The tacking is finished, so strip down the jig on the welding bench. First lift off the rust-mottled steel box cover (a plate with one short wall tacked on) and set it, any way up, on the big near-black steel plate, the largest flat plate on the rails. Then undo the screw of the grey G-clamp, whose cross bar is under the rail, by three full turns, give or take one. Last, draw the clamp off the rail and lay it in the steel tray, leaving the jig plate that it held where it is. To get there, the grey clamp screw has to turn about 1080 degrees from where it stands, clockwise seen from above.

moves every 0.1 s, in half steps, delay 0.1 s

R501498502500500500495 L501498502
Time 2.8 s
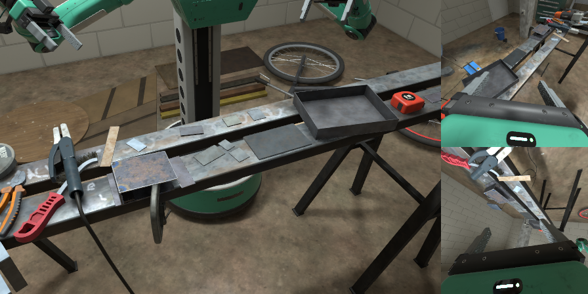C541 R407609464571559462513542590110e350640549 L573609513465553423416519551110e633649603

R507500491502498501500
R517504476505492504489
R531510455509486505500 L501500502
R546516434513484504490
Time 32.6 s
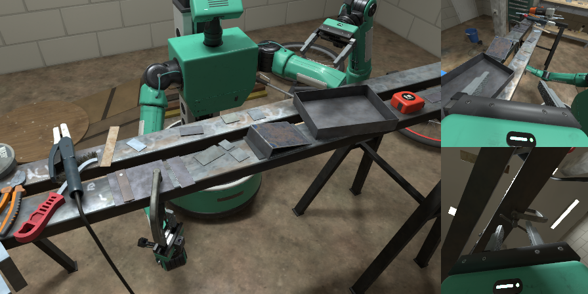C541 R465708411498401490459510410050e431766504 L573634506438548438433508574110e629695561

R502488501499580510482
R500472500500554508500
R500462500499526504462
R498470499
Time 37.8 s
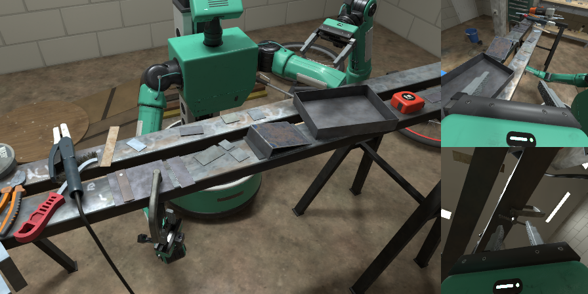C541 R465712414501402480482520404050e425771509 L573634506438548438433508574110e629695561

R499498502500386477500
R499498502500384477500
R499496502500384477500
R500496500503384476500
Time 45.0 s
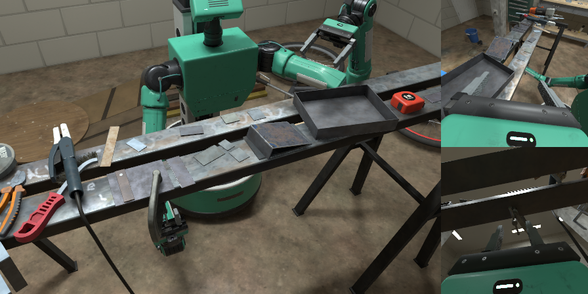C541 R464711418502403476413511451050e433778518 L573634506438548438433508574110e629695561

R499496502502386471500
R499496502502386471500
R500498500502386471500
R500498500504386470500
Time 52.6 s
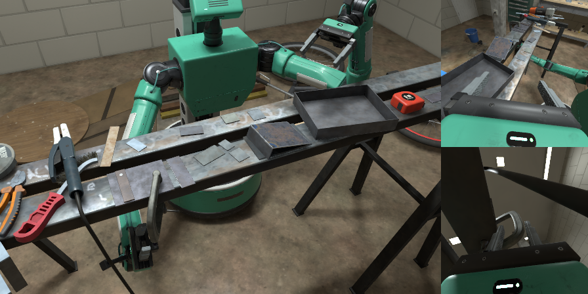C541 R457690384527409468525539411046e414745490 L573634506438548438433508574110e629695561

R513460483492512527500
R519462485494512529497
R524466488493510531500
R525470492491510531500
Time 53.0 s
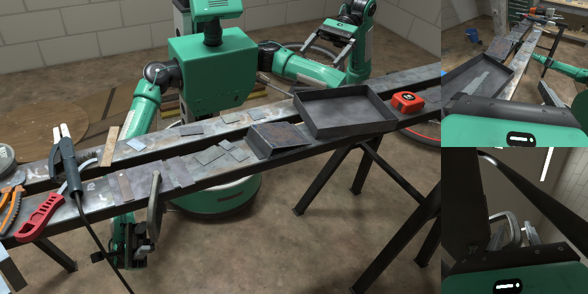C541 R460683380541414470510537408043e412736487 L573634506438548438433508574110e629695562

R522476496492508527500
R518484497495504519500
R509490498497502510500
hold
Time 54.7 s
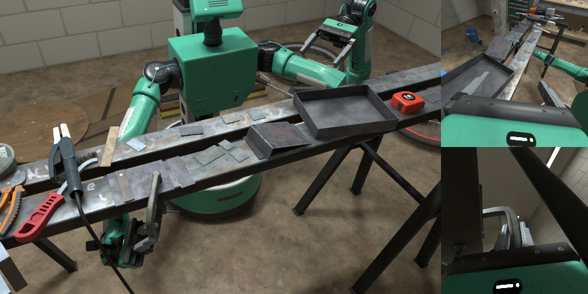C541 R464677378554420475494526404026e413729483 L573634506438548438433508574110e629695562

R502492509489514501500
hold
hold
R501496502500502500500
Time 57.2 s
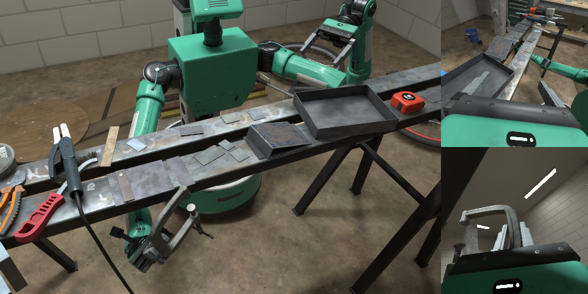C541 R470676369534418454446524419026e426736484 L573634506438548438433508574110e629695562

hold
R501494502
hold
hold
R515512500509498498500
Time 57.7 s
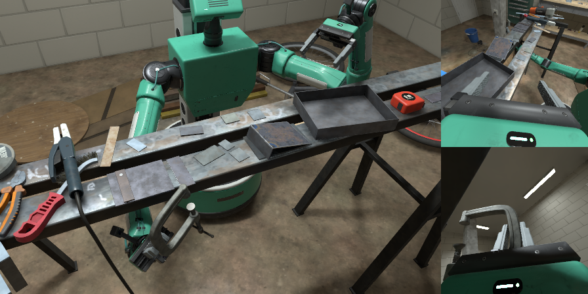C541 R470676370534418453447525419026e425736484 L573634506438548438433508574110e629695562

R533532501516496502500
R557552512515500519500
R571558528509504540500
R570554545499506556500
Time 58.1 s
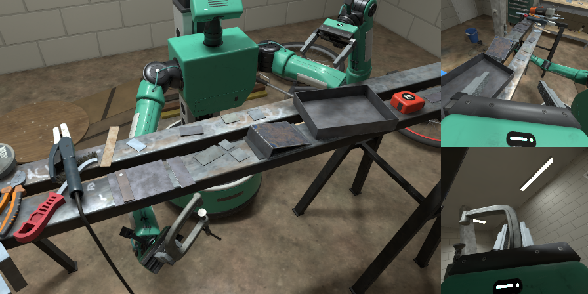C541 R477683370539425447446527421026e424741486 L573634506438548438433508574110e629695562

R560544559488504563500
R549536576482498564500
R540532592479492561500
R532524607482484549500e397454519
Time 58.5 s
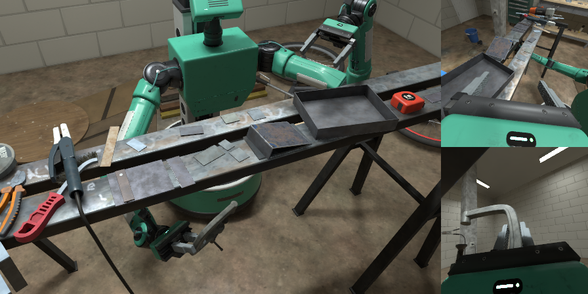C541 R491696385571448452439489422026e409741490 L573634506438548438433508574110e629695562

R526514613487478538500e405448521
R519506618494474529500e417448522
R514500618497474524500
R512496620498474522500
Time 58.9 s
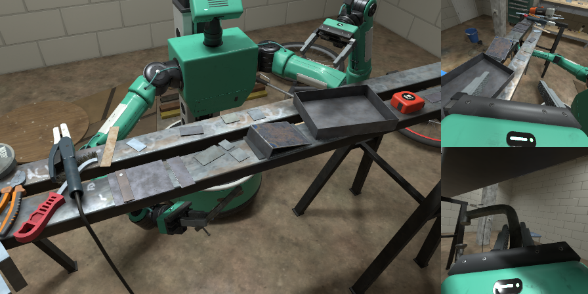C541 R496700409589467469458467415026e388731495 L573634506438548438433508574110e629695561

R512496620497476520500
R510496619497478520500
R508496619496480522500
R506494618494482521500
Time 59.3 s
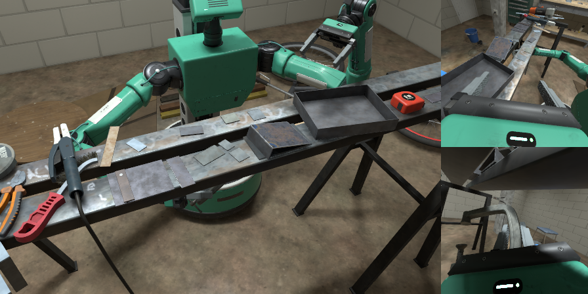C541 R498701433597481485478459411026e374721501 L572634506438548438433508574110e629695561

R506494618493484519500
R507494616491484518500
R505494616491484518500
R504492618491486516500
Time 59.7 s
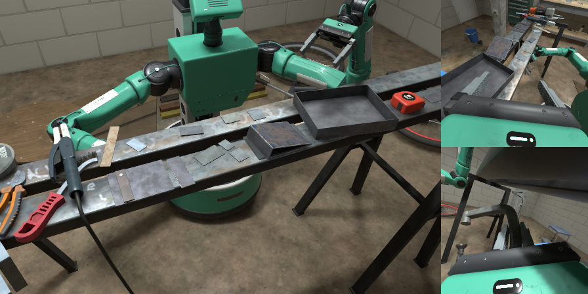C541 R499701458600495497495451413026e365711507 L572634506438548438433508574110e629695561

R506492618492486514500
R507492616489486516500
R506492610487486517500
R504494588487490515500
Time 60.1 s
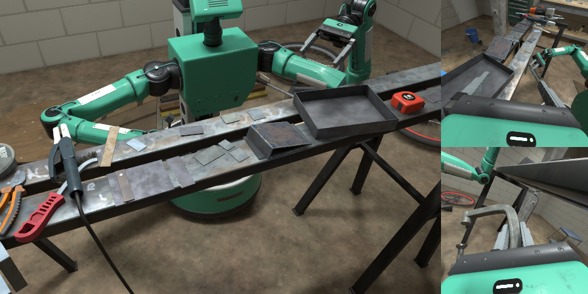C541 R500701482600507506509444418026e359704512 L572634506438548438433508574110e629695561

R502494561489492511500
R500496529492496506500
R499496510
R499496502502500501500
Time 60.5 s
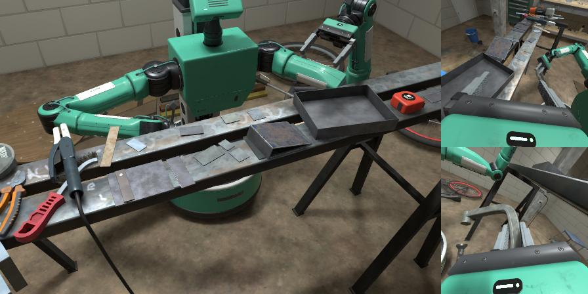C541 R500700493599514510517438423026e357700514 L573634506438548438433508574110e629695561

hold
hold
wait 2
R501496502501500502500
R503498503
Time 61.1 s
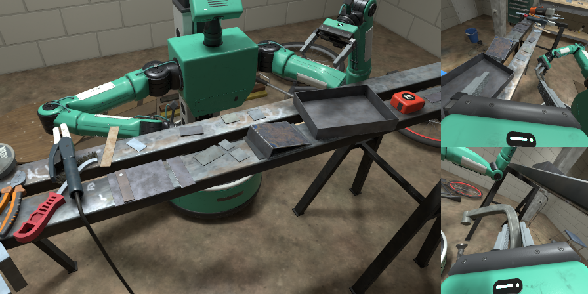C541 R500700493598514510517438423026e357700515 L572634506438548438433508574110e629695561

hold
hold
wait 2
R499490502 L499494502
R499482502e501484498 L499484502e498488499
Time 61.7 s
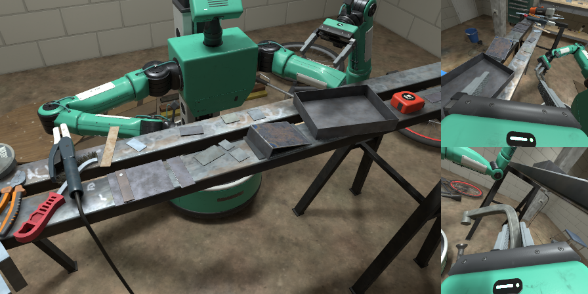C541 R500701493598515510518438423026e357700514 L573634506438548438433508574110e629695561

R499472502e501472498 L501474504e501476498
R499462502e502466499 L501466504e500470500
R501456502e503460497 L501458502e500462500
R501448502e503454497 L499450502e498452499
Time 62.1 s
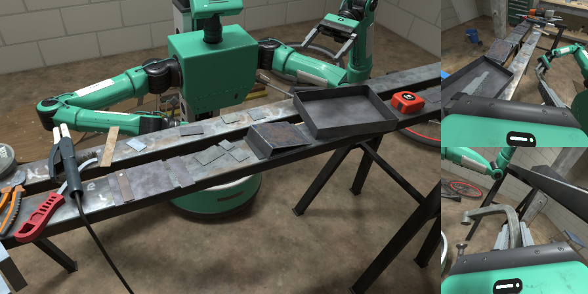C541 R500696493598515510517438423026e357695514 L573629506438548438433508574110e629690561

R499440502e503450497 L501442504e499446498
R499442502e501452498 L501444504e499448498
R499446502e503454497 L499448502e499454498
R501450502e503456497 L499454502e500458500
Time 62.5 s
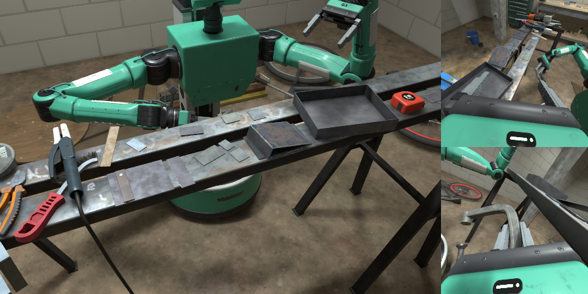C541 R500685493598515510518438423026e357684514 L573618506438548438433508574110e629679561

R501452502e502456499 L501456502e500458500
R499452502e501454498 L501454502e500458500
R499452502e501456498 L501454502e500456500
R499454502e502460499 L499456504e500460500
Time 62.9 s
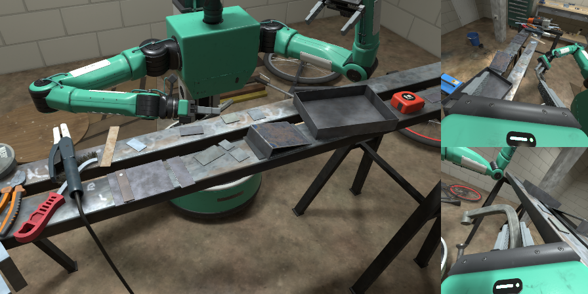C541 R500675493598515510518438423026e357675514 L573608506438548438433508574110e629670561

R501454504e503458497 L501456504e500460500
R501456504e502458499 L501458502e500460500
R499450502e503456497 L501452502e499456498
R499452502e503456497 L501454504e499456498
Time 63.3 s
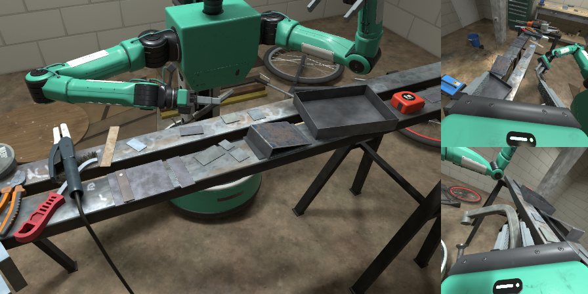C541 R500666493598515510517438423026e357666514 L572599506438548438433508574110e629660561

R499452502e503458497 L499456504e500460500
R501458502e503462497 L501460502e500464500
R501456502e503458497 L501456502e500460500
R499450502e502454499 L501452504e500456500
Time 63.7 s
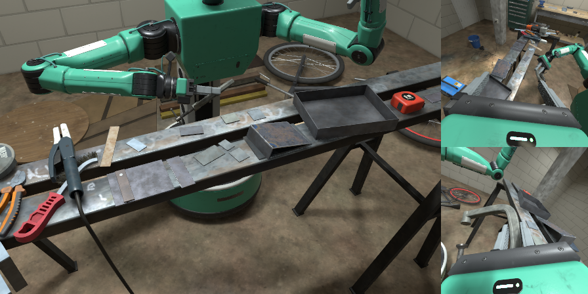C541 R500657493598515510518438423026e357657514 L572590506438548438433508574110e629651561

R499446504e501452498 L499450504e500454500
R499452504e502456499 L501456504e500460500
R501454502e503458497 L501456502e498460499
R501456502e503458497 L501458502e500462500
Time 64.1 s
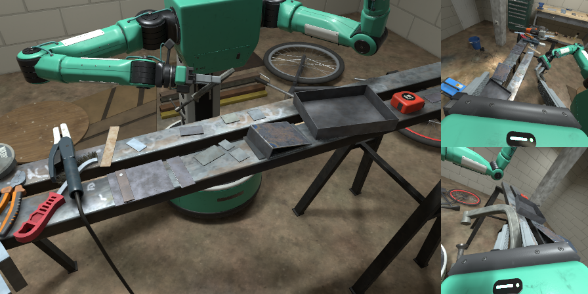C541 R500647493598515510518438423026e357647514 L572581506438548438433508574110e629642561

R501462502e502458499 L499464504e502466501
R499472504e501468498 L501474504e502476501
R499482502e501482498 L501482504e500486500
hold
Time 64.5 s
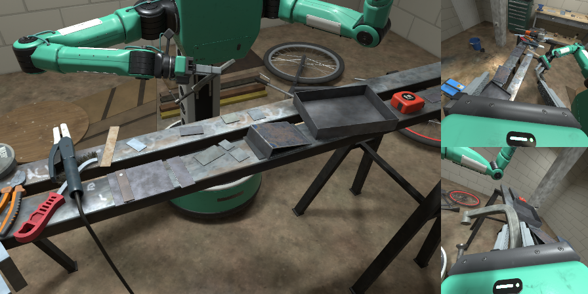C541 R500640493598515510517438423026e357638514 L572574506438548438433508574110e629634562

hold
hold
hold
R521492498505496504500
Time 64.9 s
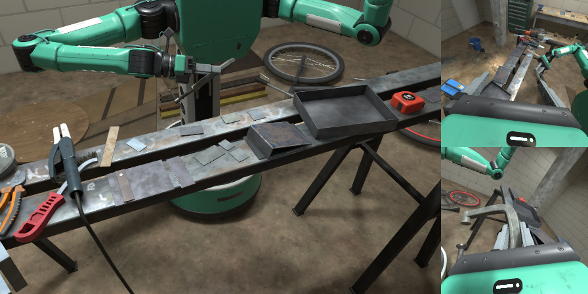C541 R500639493598515510517438423026e357638514 L572573506438548438433508574110e629634561

R544490492509492507500
R571486483509488513500
R589486477510488517500
R600484476511490522500
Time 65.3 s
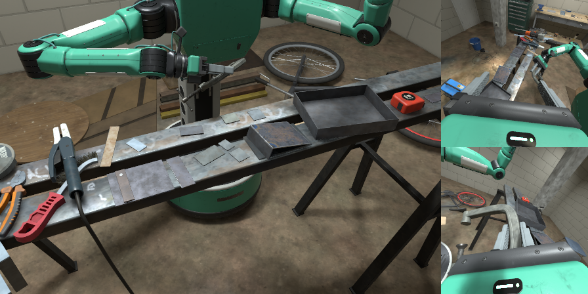C541 R511638490596521518527443422026e366637504 L572573505438548438433508574110e629634561

R600484476512494522500
R598482478516498523500
R598482478520502524500
R600482478522506525500
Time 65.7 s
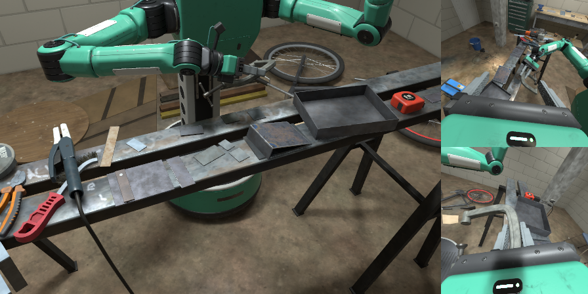C541 R532636484590535524539456419026e388629487 L573573506438548438433508574110e629634561

R600484478523508523500
R600486478520508524500
R598486478518510524500
R598486478516510525500
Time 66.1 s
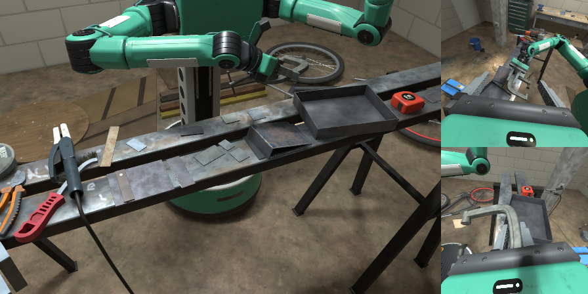C541 R554634479584547526541475412026e412617479 L573573506438548438433508574110e629633561

R598490476512510524500
R598492476508512525500
R597494473504514524500
R597494473504514522500
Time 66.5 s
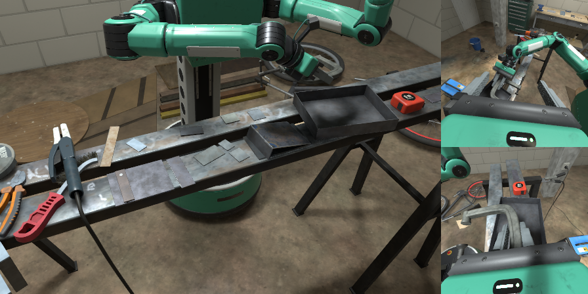C541 R575633474576561523537488408026e438607479 L573573506438548438433508574110e629633561

R595500473505516520500
R593512472505518520500
R586522474507520521500
R564532481507520519500
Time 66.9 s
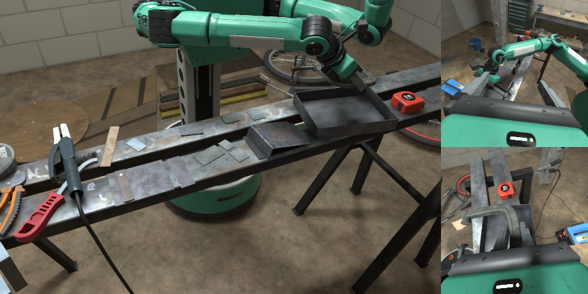C541 R596636468568572515528494404026e465601485 L573573506438548438433508574110e629633561

R539532486508516517500
R513518491
R499502498
hold
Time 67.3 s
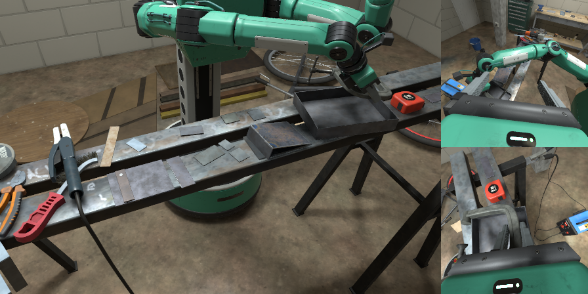C541 R605642465562578511519499402026e482603491 L573573506438548438433508574110e629633561

hold
hold
hold
R493494502
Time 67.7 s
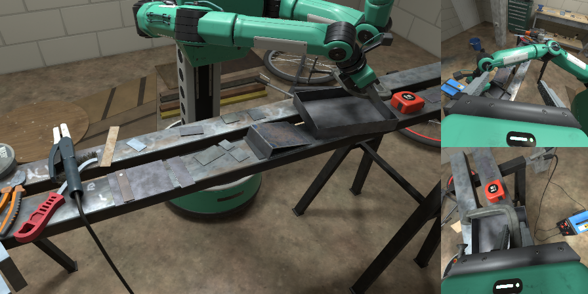C541 R604642465562577511519499402026e482603491 L573573506438548438433508574110e629633561

R491494504
hold
hold
hold
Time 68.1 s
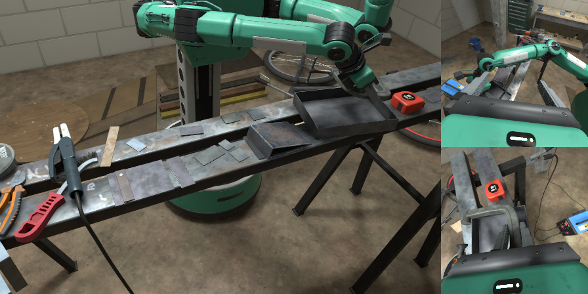C541 R604642465562577511519499402026e481603491 L573573506438548438433508574110e629633561

R495504503504500501500
R494516500
R492530500
R492536500
R494540500
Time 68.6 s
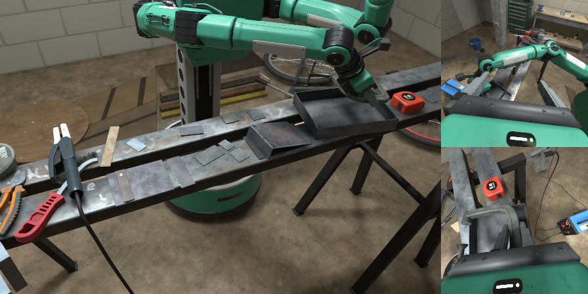C541 R604646465562578512519500402026e481605490 L573573506438548438433508574110e629633561

R494536500504498501500
R495534503
R495534503
R495528503
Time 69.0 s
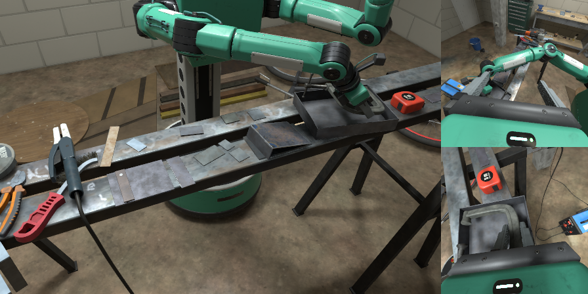C541 R603654465562578513520500402026e480610488 L573573506438548438433508574110e629633561

R495522503
R495512503
R495506503
R495500503
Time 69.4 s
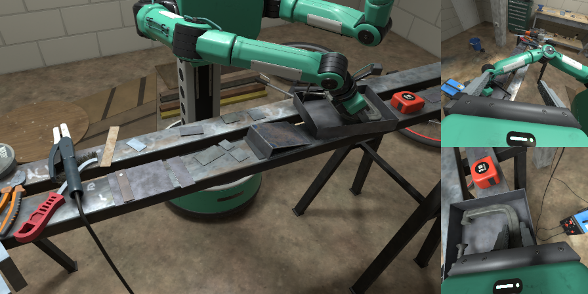C541 R603661465562578513520500402026e480612487 L573573506438548438433508574110e629633561

hold
hold
R497502503498500501510
R497502503498500501509
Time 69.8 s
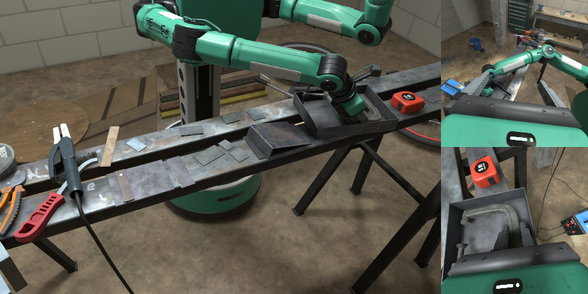C541 R603662465562577514520501402026e480613487 L573573506438548438433508574110e629633561

R496490501
R494474500
R489456503
R482442505500500500507
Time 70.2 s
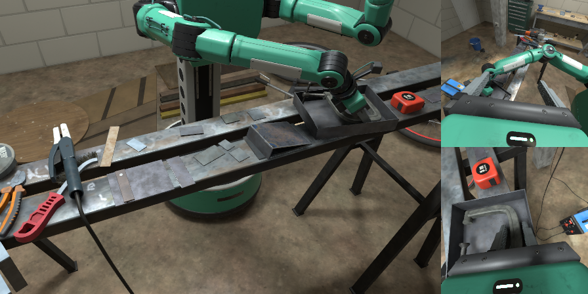C541 R603659465561578513520500402035e480612487 L573573506438548438433508574110e629633561

R470428517
R461420527500500500507
R455414535
R452414536500500500508
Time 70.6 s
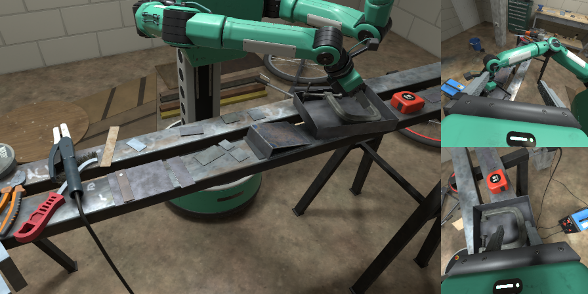C541 R597644469561578513520500402049e474603487 L573573506438548438433508574110e629633561

R450412536
R452416536500500500503
R460430530
R471452523
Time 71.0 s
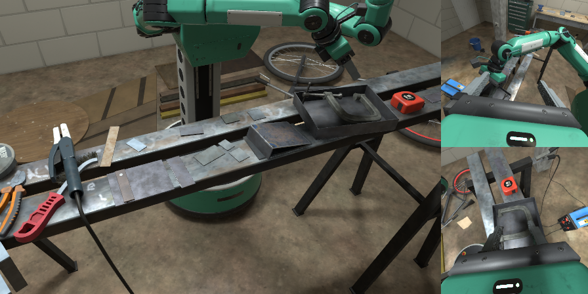C541 R587626476562578512519500402060e463590489 L573573506438548438433508574110e629633561

R484474512
hold
hold
hold
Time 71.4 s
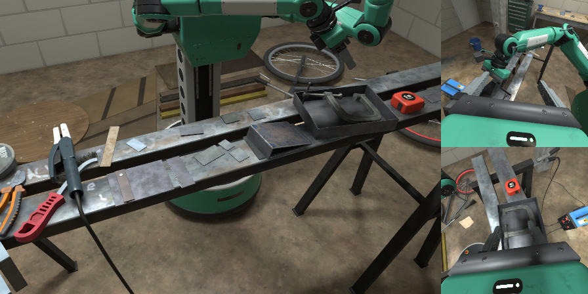C541 R584622478561578512519500402060e459587490 L573573506438548438433508574110e629634561

hold
hold
hold
hold
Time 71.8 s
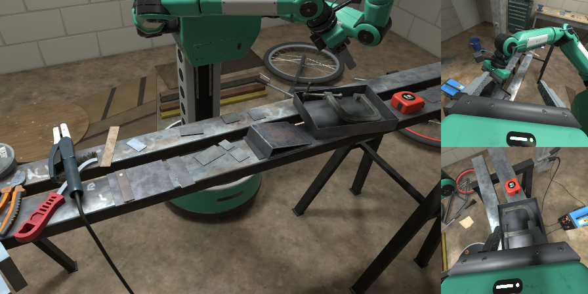C541 R585622478561578512519500402060e459587490 L573573506438548438433508574110e629633561

hold
hold
hold
hold
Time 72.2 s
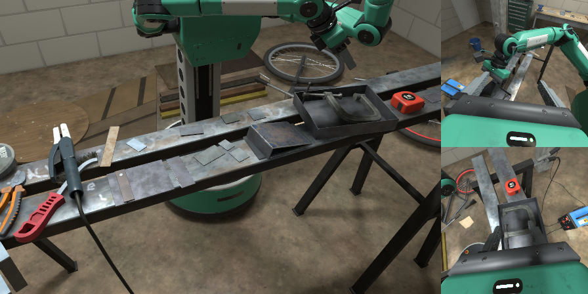C541 R585622478561578512519500402060e459587490 L573573506438548438433508574110e629633561

done
